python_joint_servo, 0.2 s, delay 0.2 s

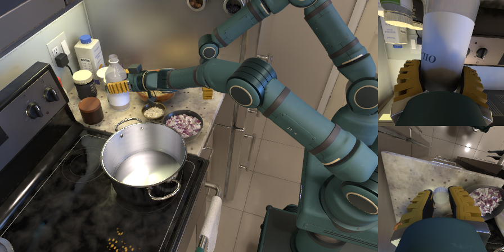R joints 6 38 5 97 -32 49 -1, 578 -212 105, 0 0 -100, -37 93 0, 27. L joints -23 65 -8 64 46 -32 -55, 848 -28 221, 97 2 -22, 0 100 9, 65. Torso joints 180. Camera 319 724 866, 24 -67 -70, -94 -33 -1
right.servo_j([0.099, 0.668, 0.096, 1.691, -0.552, 0.858, -0.020])
right.gripper.move(0.027)
left.servo_j([-0.395, 1.141, -0.137, 1.120, 0.808, -0.561, -0.954])
left.gripper.move(0.065)
torso.move(0.180)

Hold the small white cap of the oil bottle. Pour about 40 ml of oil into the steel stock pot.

right.servo_j([0.133, 0.592, 0.173, 1.689, -0.557, 0.952, -0.275])
right.gripper.move(0.005)
left.servo_j([-0.425, 0.975, -0.218, 1.350, 0.676, -0.597, -1.059])
left.gripper.move(0.055)
